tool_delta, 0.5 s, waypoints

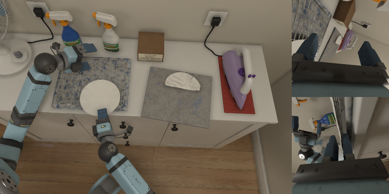R -157 871 299, -22 17 96, 4 99 -16, 14. L -210 750 499, 74 47 48, 39 -88 25, 94. Camera 1703, 3 92 40, 100 -3 0

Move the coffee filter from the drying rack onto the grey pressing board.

R502485488500500500486
